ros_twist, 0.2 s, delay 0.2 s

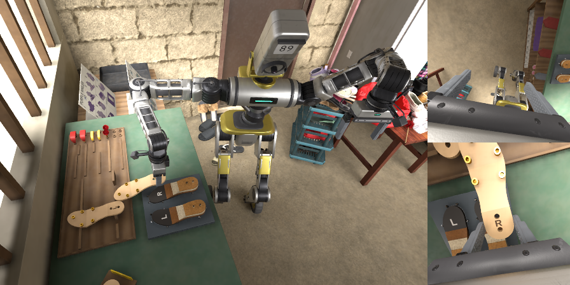R 335 -441 888, 2 -9 -100, -97 -26 0, 57. L 412 231 1230, 0 0 -100, 0 -100 0, 110. Base. Camera 983 -289 1787, -69 7 -72, 4 100 6

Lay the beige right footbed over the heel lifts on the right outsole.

right_twist: {linear: {x: -0.018, y: 0.218, z: -0.008}, angular: {x: 0.00, y: 0.00, z: 0.00}}
right_gripper: {position: 0.046}
left_twist: {linear: {x: 0.000, y: 0.000, z: 0.000}, angular: {x: 0.00, y: 0.00, z: 0.00}}
left_gripper: {position: 0.110}
cmd_vel: {linear: {x: 0.000, y: 0.000}, angular: {z: 0.00}}
